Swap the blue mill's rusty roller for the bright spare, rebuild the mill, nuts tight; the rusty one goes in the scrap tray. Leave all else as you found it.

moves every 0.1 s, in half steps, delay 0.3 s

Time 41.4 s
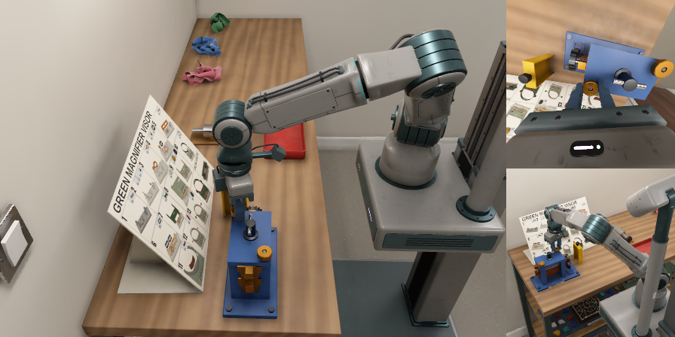C540 R489669409500600500525500403029e573584414

R502500499500442500500
R502500499500408500500e492484524
R502500499500386500500
R502500499500374500500
R502500499500372500500
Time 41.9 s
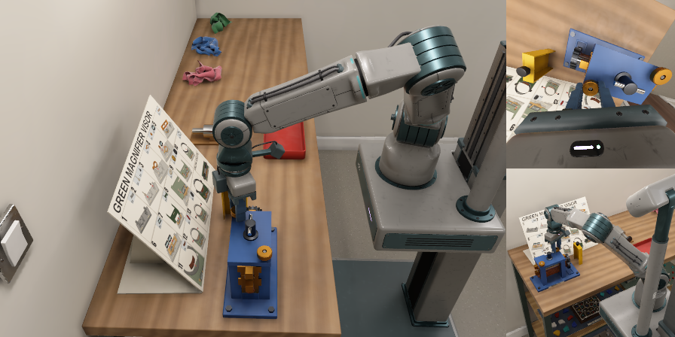C540 R489669409500600500542500409029e572583416

R502500499500370500500
R500500500500370500500
R500500500500370500500
R500500500500372500500e489486531
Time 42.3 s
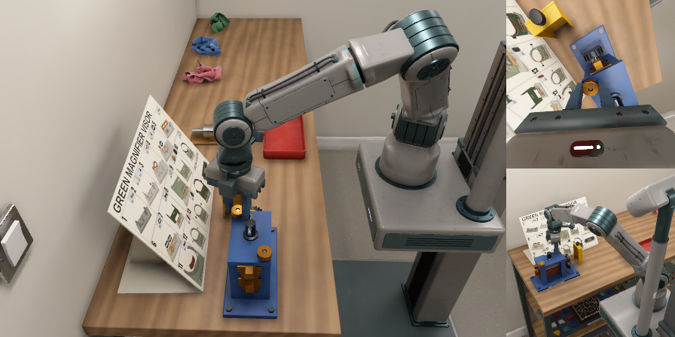C540 R489669409500600500590500457029e570579423

R500500500498372501500
R500500500500372500500
R500500500500372500500
R500500500498374501500
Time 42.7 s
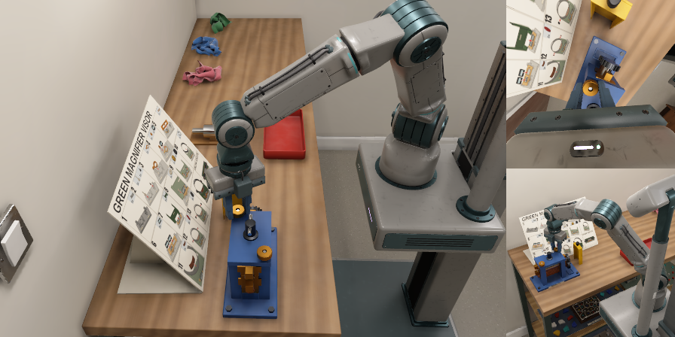C540 R489669409500600500585500553029e567576430

R500500500500374500500
R500500500500372500500
R500500500500372500500e490496521
R500500500500372500500
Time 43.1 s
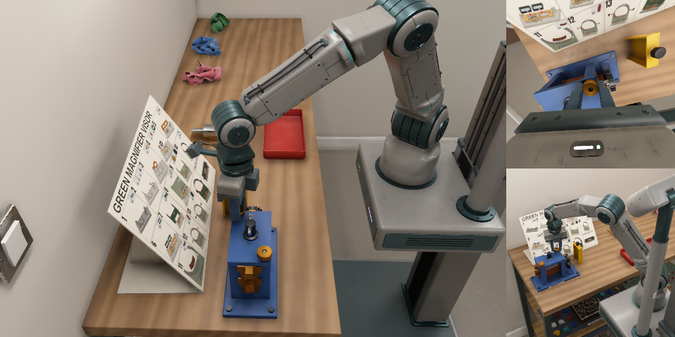C540 R489669409500600500513500599029e564574436

R500500500500372500500
R500500500500372500500
R500500500500374500500
R500500500500374500500
